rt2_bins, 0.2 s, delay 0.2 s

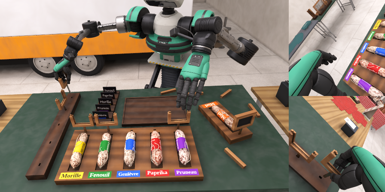R 565 -373 952, -2 4 -100, 67 -74 -4, 8, tips 16 35 124, 21 60 126, 4 56 125, -12 52 121, -27 55 110. L 626 319 1110, 0 0 -100, -100 0 0, 96, tips 15 12 123, 21 -106 124, 4 -106 125, -13 -107 122, -28 -104 102. Base. Camera 1148 475 1485, -70 -43 -57, -49 87 -5

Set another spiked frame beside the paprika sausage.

0 129 161 137 127 128 152 255 128 128 128 128 128 128 128 128 128 128 128 128 128 128 128 128 128 128 128 128 128 0 128 128 128 128 128 128 128 128 128 128 128 128 128 128 128 128 128 128
